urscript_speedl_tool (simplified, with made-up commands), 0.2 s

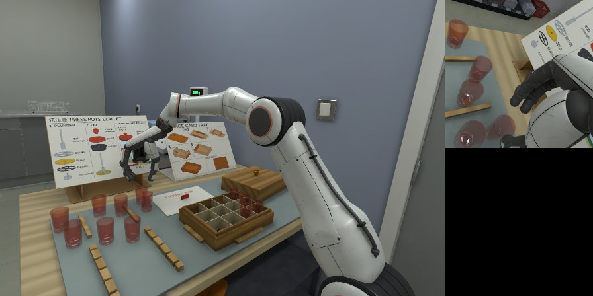R -279 307 792, 1 100 -1, -100 1 7, 49, tips 21 31 177, 34 101 178, 9 102 178, -14 57 94, -30 55 85. Base. Camera 1278, 1 23 97, 100 -6 0

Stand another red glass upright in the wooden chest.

speedl(in_tool([-0.003, 0.006, 0.058, 0.00, 0.00, 0.00]), a=5)
rq_move(162)
set_thumb([0.000, 0.000, 0.000])
set_index([0.000, 0.000, 0.000])
set_middle([0.000, 0.000, 0.000])
set_ring([0.000, 0.000, 0.000])
set_little([0.000, 0.000, 0.000])
set_base([0.000, 0.000, 0.00])
